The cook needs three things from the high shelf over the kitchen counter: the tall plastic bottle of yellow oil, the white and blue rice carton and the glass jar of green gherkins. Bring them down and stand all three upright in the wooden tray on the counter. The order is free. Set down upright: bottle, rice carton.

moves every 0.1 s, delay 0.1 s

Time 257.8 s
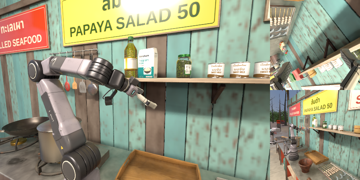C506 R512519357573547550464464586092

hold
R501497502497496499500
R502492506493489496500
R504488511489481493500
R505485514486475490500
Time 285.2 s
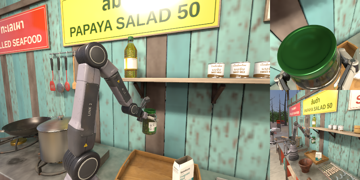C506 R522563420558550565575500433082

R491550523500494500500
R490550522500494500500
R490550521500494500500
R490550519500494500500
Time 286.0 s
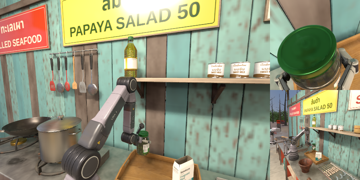C506 R514607437547550573584500446082

R495544506
R497535503
R499525500
R500518499
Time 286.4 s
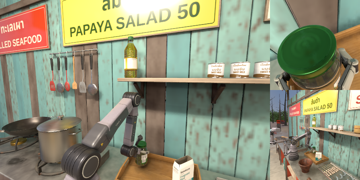C506 R512627441545550574586500448082

R500512499
R500509500
hold
R499500499
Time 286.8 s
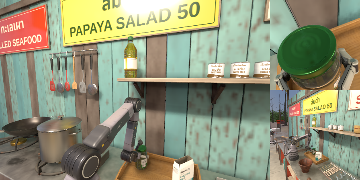C506 R512633441545550574585500448082

hold
hold
R500500499
R500504500500500500510
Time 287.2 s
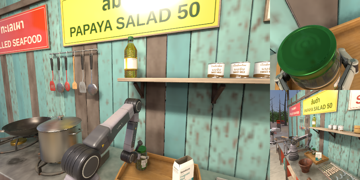C506 R512634441545550574585500448082

hold
R500503500
hold
R500500499499500501500
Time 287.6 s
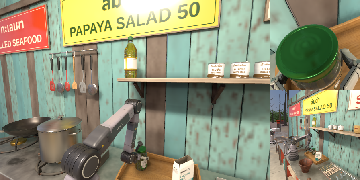C506 R512635441545549574585500448092

R496496494498500501500
R493491488498500501500
R489487482497500502500
R488482479495500503500
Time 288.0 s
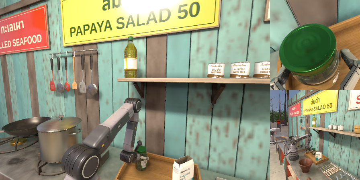C506 R511633438545551573585500448092

R490472484493500504500
R494462491492500505500
R497454499494500504500
R498449504495499503500
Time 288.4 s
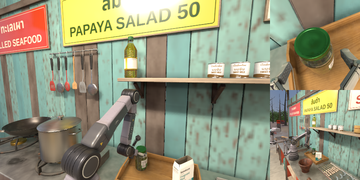C506 R507622432541560568585500448092

R497446506497498502500
R495446505498498501500
R492446502499498501500
R490446500499497500500
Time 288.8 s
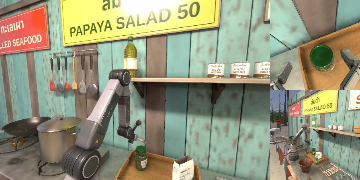C506 R505600433538565566586500450092

R488446497500497500500
R487447496500497500500
R487447495500497500500
R487447496500497500500
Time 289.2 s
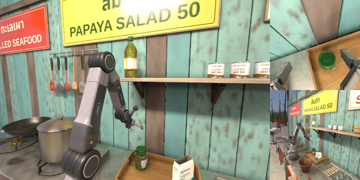C506 R500577432535565567588500453092

R487446495500497500500
R486447495501497500500
R486448495501497500500
R486447496500497500500
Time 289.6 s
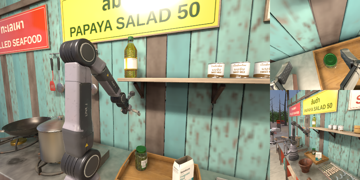C506 R494552430532564570591500458092

R486446495500497500500
R486447495500497500500
R486448496501497500500
R487448497501498499500
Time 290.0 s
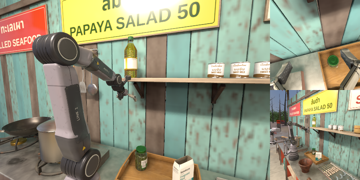C506 R489532428530564571592500461092

R488447498501499499500
R488446500502500499500
R490446505
R492447510502502500500
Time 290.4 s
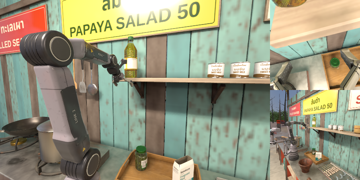C506 R483506427530562573593500463092

R495449515503504499500
R497450519503506499500
R498453521503507499500
R499457522503507498500
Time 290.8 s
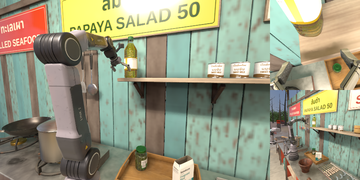C506 R481488432534560573591500458092

R500462520503507498500
R501467518503507498500
R501475514503506499500
R500483510502504499500
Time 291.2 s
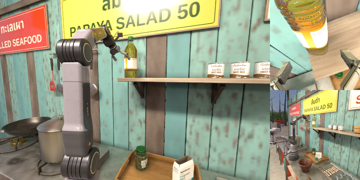C506 R481471440543556571586500448092

R500491505
hold
hold
R500500500
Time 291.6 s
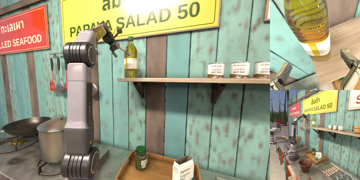C506 R481467443546555570584500445092

R501500501
R505499506501501499500
R509499511502503499500
R512499517503506498500
R513499521503509498500
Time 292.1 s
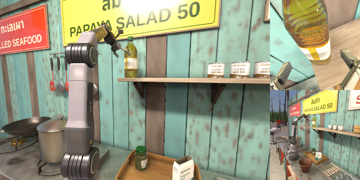C506 R485466447550552569581500442092

R514500523502511499500
R515500523501511499500
R516499521500508499500
R515499517500505500500
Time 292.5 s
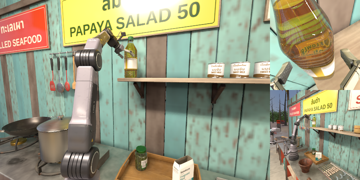C506 R490466455559550563573500431092

R512500512500503500500
R508500508
R504500504
hold
